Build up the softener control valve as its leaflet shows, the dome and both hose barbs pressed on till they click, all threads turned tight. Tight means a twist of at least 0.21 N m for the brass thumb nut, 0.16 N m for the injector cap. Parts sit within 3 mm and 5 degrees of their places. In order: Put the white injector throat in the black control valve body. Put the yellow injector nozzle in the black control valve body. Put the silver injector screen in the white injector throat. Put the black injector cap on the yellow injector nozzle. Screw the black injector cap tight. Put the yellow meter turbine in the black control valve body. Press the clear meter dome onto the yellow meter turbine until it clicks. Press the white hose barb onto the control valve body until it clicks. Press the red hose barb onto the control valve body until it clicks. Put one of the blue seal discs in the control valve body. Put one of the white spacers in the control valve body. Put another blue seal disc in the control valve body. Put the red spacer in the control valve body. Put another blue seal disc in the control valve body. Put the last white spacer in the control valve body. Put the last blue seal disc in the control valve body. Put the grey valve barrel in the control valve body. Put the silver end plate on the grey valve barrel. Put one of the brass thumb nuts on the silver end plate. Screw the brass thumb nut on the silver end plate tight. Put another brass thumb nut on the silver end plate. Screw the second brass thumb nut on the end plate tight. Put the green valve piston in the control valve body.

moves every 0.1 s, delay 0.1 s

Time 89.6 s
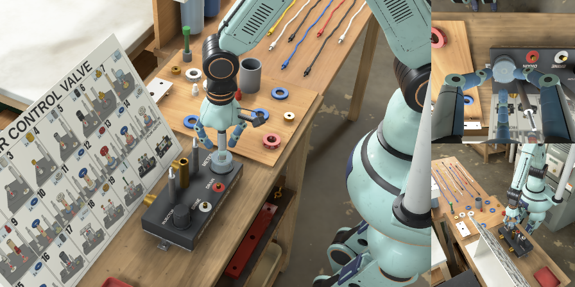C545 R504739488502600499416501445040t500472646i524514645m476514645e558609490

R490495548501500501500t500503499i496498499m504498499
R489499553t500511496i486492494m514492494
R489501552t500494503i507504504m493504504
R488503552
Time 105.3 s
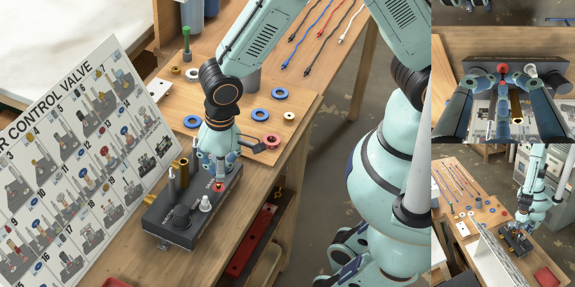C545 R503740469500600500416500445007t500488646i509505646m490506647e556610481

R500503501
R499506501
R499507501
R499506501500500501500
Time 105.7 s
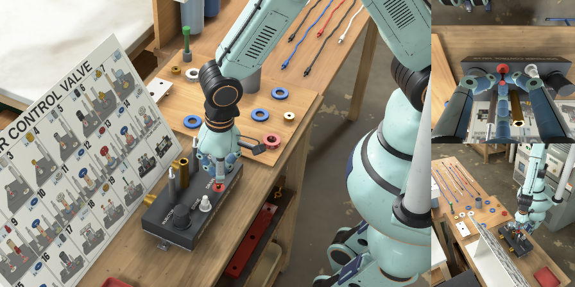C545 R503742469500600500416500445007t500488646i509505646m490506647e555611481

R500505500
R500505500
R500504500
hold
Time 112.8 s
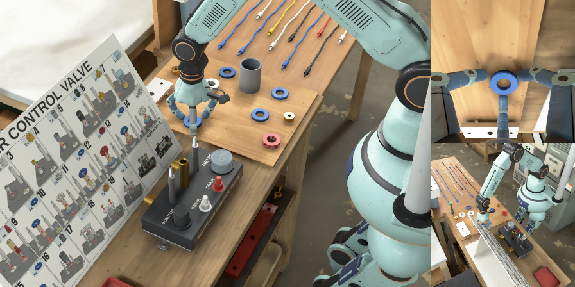C545 R488764534500600500416500446052t500464635i528517634m472517634e538633514

Rt500504498i496497499m504498499
Rt500504499i500499500m505497500
Rt500504500m499500500
Rt500500502i499500500m501499500
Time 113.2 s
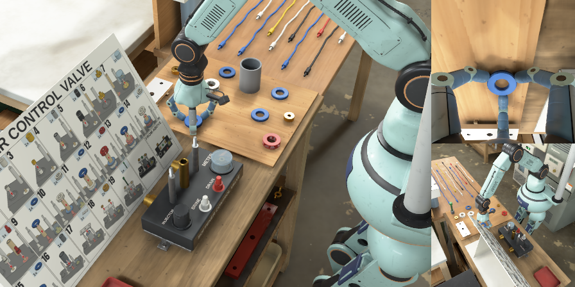C545 R487764534500600500416500446045t500468633i526514633m475514633e538634514

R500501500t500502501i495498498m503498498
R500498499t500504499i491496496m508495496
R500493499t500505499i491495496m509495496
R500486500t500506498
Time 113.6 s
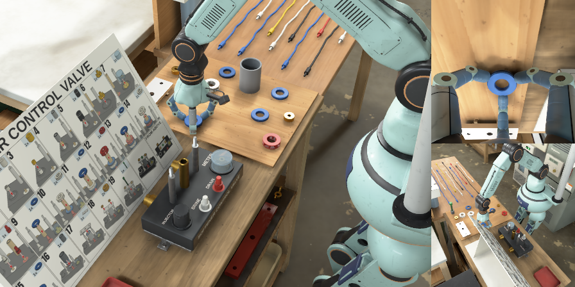C545 R487764534500600500416500446042t500468634i524514632m476514632e538633514

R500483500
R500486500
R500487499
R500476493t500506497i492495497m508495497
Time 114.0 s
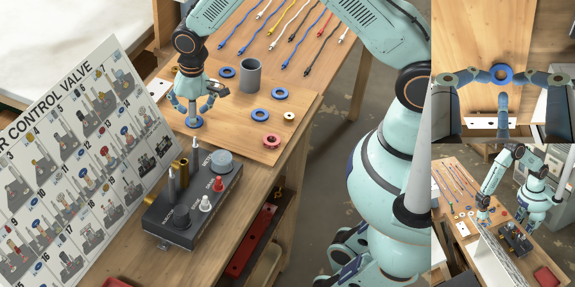C545 R487758534500600500416500446032t500473632i519511630m481511630e540630513

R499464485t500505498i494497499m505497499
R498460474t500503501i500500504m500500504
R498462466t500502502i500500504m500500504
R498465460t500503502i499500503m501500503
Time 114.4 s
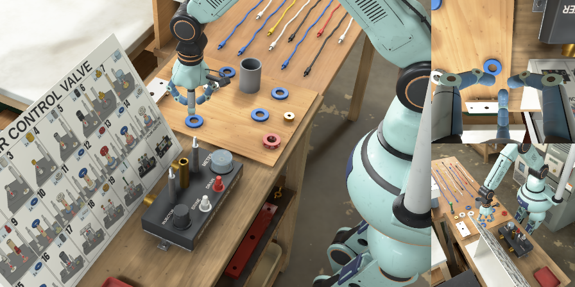C545 R487741523499600500416500446023t500478632i515509631m485509632e548619506

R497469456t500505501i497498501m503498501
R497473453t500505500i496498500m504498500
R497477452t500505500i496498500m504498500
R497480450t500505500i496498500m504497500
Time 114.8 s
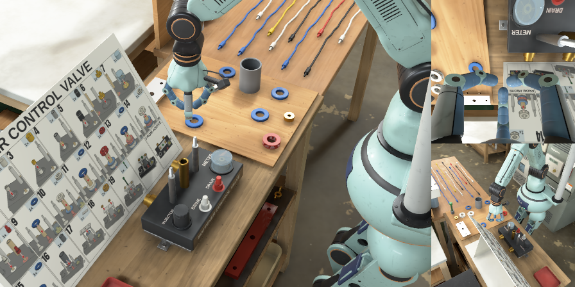C545 R486728503499600501416500446014t500483632i512507632m488507632e554612496

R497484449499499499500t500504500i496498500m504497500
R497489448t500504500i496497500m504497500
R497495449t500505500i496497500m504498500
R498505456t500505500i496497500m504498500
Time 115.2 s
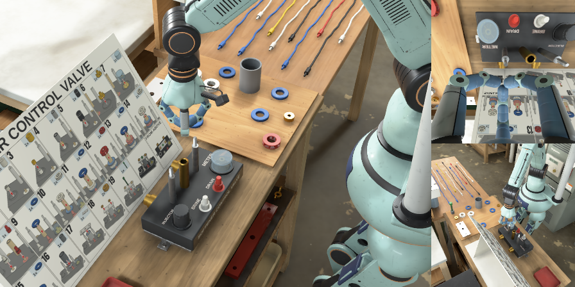C545 R485723481500600501416500445003t500488633i508504633m493504633e555611487

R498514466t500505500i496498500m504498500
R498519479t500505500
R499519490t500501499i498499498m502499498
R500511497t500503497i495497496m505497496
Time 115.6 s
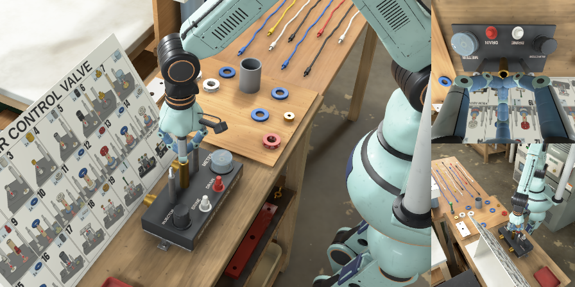C545 R484729471500600500416500445000t500492634i507504634m493504634e552613483

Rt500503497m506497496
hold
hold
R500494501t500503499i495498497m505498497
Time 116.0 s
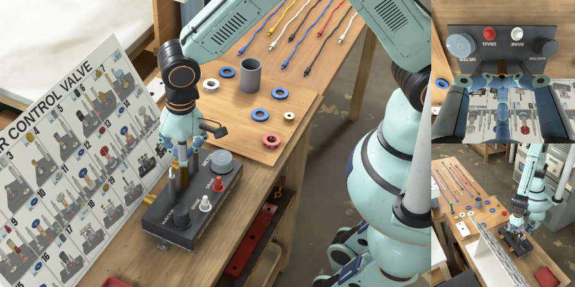C545 R484731470500600500416500445000t500492633i507503634m494503634e551614482

R500487502t500495504i504503503m496503503
R500481505t500480510i519512510m480512510
R501479509t500467513i530518512m470518512
R501480514t500470509i527516509m473516509
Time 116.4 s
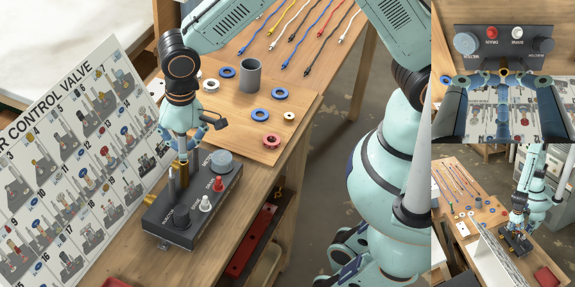C545 R484725472500600500416500445020t500481640i515509640m485508640e553612483

R501485519t500482504
R501490525i507504501
R502494530
R502499533
